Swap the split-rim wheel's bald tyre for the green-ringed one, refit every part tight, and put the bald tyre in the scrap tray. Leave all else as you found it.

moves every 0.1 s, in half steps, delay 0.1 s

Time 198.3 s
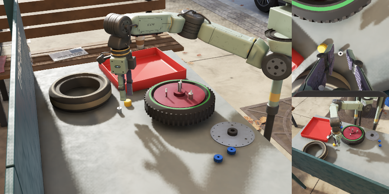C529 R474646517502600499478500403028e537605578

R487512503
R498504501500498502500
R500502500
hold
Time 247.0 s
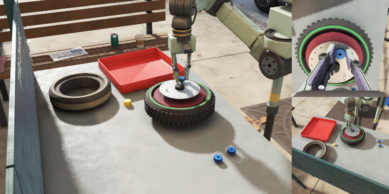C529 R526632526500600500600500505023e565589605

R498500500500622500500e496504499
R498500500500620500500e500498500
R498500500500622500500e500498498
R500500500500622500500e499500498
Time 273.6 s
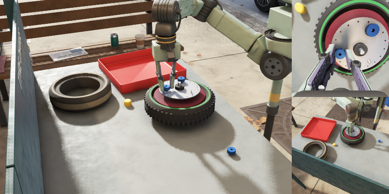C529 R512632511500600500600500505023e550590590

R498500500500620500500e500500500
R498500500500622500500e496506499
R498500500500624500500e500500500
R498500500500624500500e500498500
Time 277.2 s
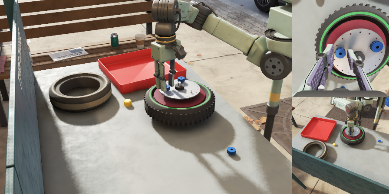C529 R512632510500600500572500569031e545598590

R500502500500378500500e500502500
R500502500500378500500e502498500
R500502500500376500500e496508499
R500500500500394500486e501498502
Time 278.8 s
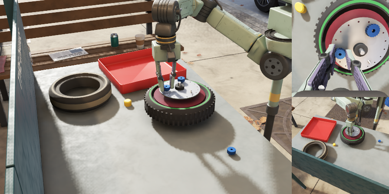C529 R512632511500600500600500506023e550590590

R498500500500622500500e500498498
R498500500500624500500e498502500
R498500500500624500500e498502500
R498500500500620500500e500498498
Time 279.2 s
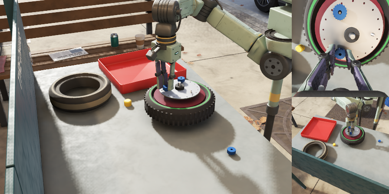C529 R512632510500600500566500425023e550590590

R498500500500622500500e496506499
R500500500500624500500e500500500
R500500500500624500500e500496498
R500500500500624500500e500498498
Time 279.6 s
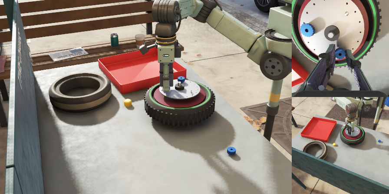C529 R512632510500600500484500401023e550590590

R500500502500622498500e500498498
R500500502500620498500e498502500
R500500500500622500500e508486500
R500500500502616500500
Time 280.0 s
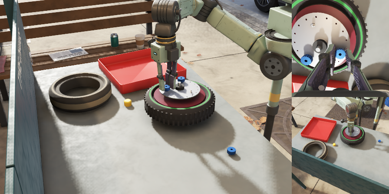C529 R512632510500600500413500451023e550590590

R500500500500574500500
R500500500500526500500
hold
hold
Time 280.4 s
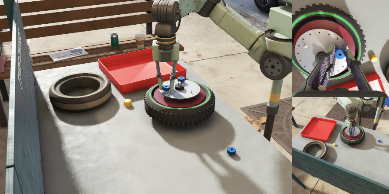C529 R512632510500600500400500504023e553585590

R502498500500450500510
R502494500500400500508e472544504
R500494500500378500500
R500498500500380500500
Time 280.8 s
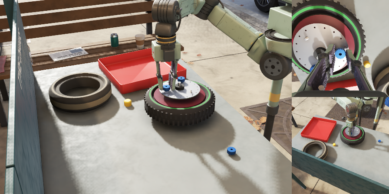C529 R512632510500600500405500469027e551589590

R500502500500378500500
R500502500500378500500e482532496
R500500500500378500500e489518495
R500498500500380500500e500498498
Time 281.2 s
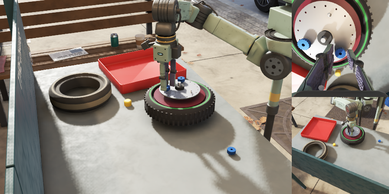C529 R512632510500600500464500407031e546598590

R500500500500380500500e500498498
R500500500500376500500e502496500
R500500500500378500500e502496500
R500500500500378502500e500500500
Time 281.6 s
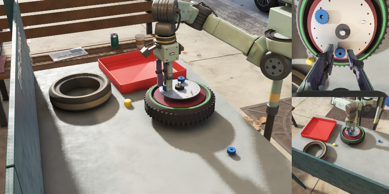C529 R512631510501600500551500414031e545598589

R500500500500380500500e501500502
R500500500500378500500e498504500
R500500500500378500500e500500500
R500500500500378500500e498506501
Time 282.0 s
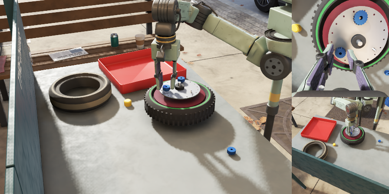C529 R512631510500600500597500474031e545598589

R500500500500376500500e501498502
R500500500500380500500e501500502
R500500500500378500500e502498500
R500500500500376500500e502496500
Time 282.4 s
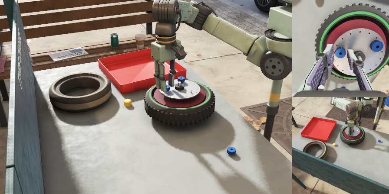C529 R512632510500600500573500568031e545598589

R500502500500380500500e498504500
R500504500500378500500e501500502
R500504500500380500500e498506500
R500502502500394500484e504494501
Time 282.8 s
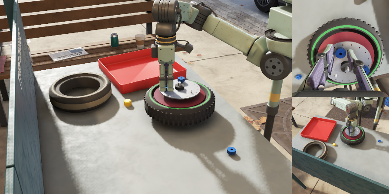C529 R512632510500600500493500600031e545599590

R500500500500476500500e516472504
R500500500500568500500
R500500500500612500500
R500500500500622500500e515472499
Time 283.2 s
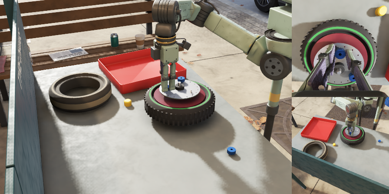C529 R512632511500600500473500596024e548594590

R500500500500622500500e504492499
R500500498500622500500e502496499
R500500498500620500500e500500500
R500500498500622500500e504494501
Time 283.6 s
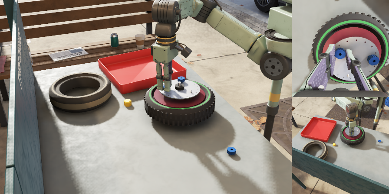C529 R512632511500600500549500587023e550590590

R500500498500622500500e500498500
R500500498500624500500e498506501
R499500498500622500500e500500500
R498500500500624500500e500500500
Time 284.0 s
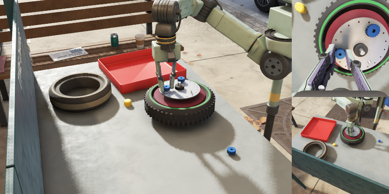C529 R512632511500600500599500517023e550590590

R498500500500622500490e498502500
R498500500500620500500e500500500
R498500500500624500500e500502500
R498498500500620500500e500500500
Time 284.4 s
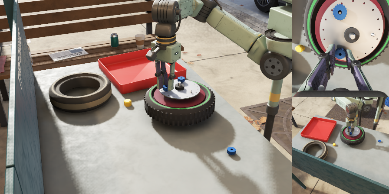C529 R512632510500600500566500425023e550590590

R498498500500622500500e500500500
R500498500500622500500e498502500
R500498500502622500500e502494499
R500498500502622500500e500496498
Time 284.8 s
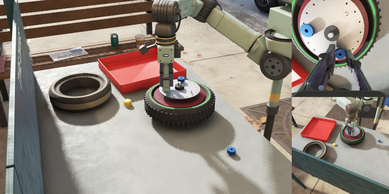C529 R512632510500600500483500402023e550591590

R500498502500622500500e500502500
R500498502500622500500e502498500
R500498500500624500500
R500498500500618498500e507484497
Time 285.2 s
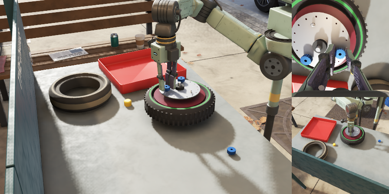C529 R512632510500600500413500451023e550590590

R500500500500574498500e496504499
R502500500500530500500
hold
hold
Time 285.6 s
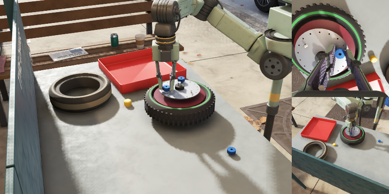C529 R512632511500600500400500504023e551589590

R500500500500500500510
hold
hold
hold
